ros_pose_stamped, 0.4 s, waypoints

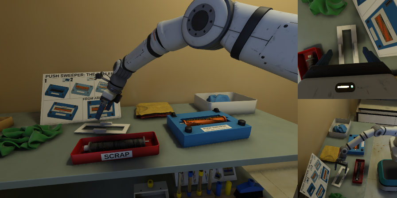R 733 441 95, 17 47 -87, 94 -35 -1, 99. Base. Camera 107 379 316, 93 -24 -27, -26 -97 -3
pose: {position: {x: 0.7326, y: 0.4410, z: 0.0947}, orientation: {x: -0.795, y: -0.549, z: -0.210, w: 0.149}}
gripper: {position: 0.0986}
base: {forward: 0.0000, left: 0.0000, turn_left: 0.000}

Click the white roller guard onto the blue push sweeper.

pose: {position: {x: 0.7392, y: 0.4586, z: 0.0536}, orientation: {x: -0.794, y: -0.550, z: -0.211, w: 0.148}}
base: {forward: 0.0002, left: 0.0000, turn_left: 0.000}
